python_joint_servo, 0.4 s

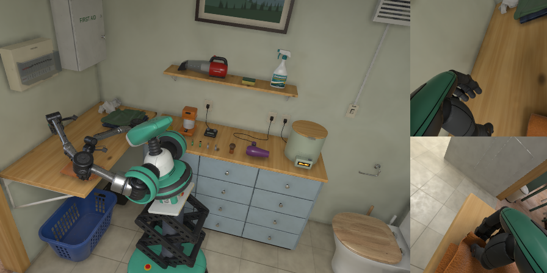R joints 108 19 -87 89 106 -63 -25, 491 102 880, 0 -7 -100, -4 100 -7, 4, tips 16 39 122, 21 57 125, 4 59 124, -13 56 122, -28 57 110. L joints 122 13 -79 44 99 -72 -13, 707 25 1065, 5 -4 -100, -70 72 -6, 56, tips 15 -11 124, 21 -82 125, 4 -82 125, -13 -83 122, -28 -85 109. Torso joints 139. Base. Camera -453 1136 2011, 20 -83 -52, -95 -30 10
right.servo_j([1.889, 0.324, -1.522, 1.549, 1.846, -1.103, -0.435])
right.gripper.move(0.004)
right.move_thumb(0.016, 0.039, 0.122)
right.move_index(0.021, 0.057, 0.125)
right.move_middle(0.004, 0.059, 0.124)
right.move_ring(-0.013, 0.056, 0.122)
right.move_little(-0.028, 0.057, 0.110)
left.servo_j([2.132, 0.223, -1.380, 0.763, 1.735, -1.260, -0.225])
left.gripper.move(0.056)
left.move_thumb(0.015, -0.011, 0.124)
left.move_index(0.021, -0.082, 0.125)
left.move_middle(0.004, -0.082, 0.125)
left.move_ring(-0.013, -0.083, 0.122)
left.move_little(-0.028, -0.085, 0.109)
torso.move(0.139)
base.move(0.000, 0.000, 0.000)

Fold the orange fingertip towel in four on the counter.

right.servo_j([1.886, 0.323, -1.522, 1.546, 1.847, -1.103, -0.437])
right.gripper.move(0.000)
right.move_thumb(0.017, 0.053, 0.117)
right.move_index(0.020, 0.046, 0.121)
right.move_middle(0.005, 0.055, 0.123)
right.move_ring(-0.013, 0.053, 0.122)
right.move_little(-0.028, 0.056, 0.110)
left.servo_j([2.132, 0.220, -1.379, 0.756, 1.736, -1.261, -0.229])
